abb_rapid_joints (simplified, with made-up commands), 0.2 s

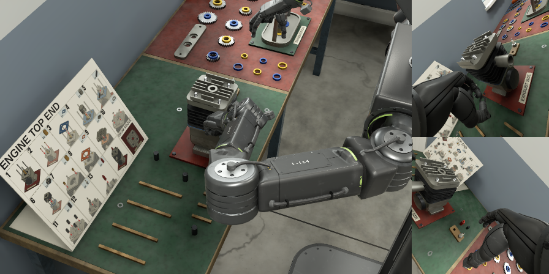R joints 119 82 -115 128 74 -59 36, 455 -289 1065, -1 0 -100, 97 26 -1, 74, tips 12 -4 105, 20 83 105, 5 83 106, -8 34 55, -18 33 50. L joints 94 43 -112 125 41 -52 71, 464 59 966, 6 -3 -100, -85 53 -7, 5, tips 15 -26 90, 15 -49 92, 5 -38 54, -9 -35 48, -18 -35 44. Torso joints 760. Base. Camera 150 930 1954, 26 -63 -73, -92 -38 1
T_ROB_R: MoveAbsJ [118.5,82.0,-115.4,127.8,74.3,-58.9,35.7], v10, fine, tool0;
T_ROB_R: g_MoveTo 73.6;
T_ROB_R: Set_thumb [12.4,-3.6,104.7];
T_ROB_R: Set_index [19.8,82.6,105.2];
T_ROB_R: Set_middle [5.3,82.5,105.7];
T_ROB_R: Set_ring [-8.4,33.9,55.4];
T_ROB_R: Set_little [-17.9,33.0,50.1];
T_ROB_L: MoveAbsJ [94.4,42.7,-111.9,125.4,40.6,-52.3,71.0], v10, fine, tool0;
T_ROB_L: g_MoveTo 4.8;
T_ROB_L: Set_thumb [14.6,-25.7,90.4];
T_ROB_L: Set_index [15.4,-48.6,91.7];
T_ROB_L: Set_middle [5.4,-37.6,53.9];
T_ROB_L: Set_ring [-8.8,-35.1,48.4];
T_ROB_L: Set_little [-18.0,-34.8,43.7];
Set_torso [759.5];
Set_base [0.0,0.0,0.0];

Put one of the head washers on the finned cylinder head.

T_ROB_R: MoveAbsJ [118.4,82.0,-115.4,127.8,74.2,-58.7,35.8], v10, fine, tool0;
T_ROB_R: g_MoveTo 73.3;
T_ROB_R: Set_thumb [12.2,-3.6,104.7];
T_ROB_R: Set_index [19.8,82.1,105.3];
T_ROB_R: Set_middle [4.5,82.8,105.7];
T_ROB_R: Set_ring [-8.5,33.8,55.5];
T_ROB_R: Set_little [-17.4,32.6,49.7];
T_ROB_L: MoveAbsJ [100.2,36.4,-107.1,122.0,49.1,-57.3,73.1], v300, fine, tool0;
T_ROB_L: g_MoveTo 0.0;
T_ROB_L: Set_thumb [15.6,-30.7,88.3];
T_ROB_L: Set_index [16.3,-43.8,89.3];
T_ROB_L: Set_middle [5.4,-37.6,53.8];
T_ROB_L: Set_ring [-8.9,-35.3,48.3];
T_ROB_L: Set_little [-17.7,-34.9,43.5];
Set_base [0.2,0.0,0.0];
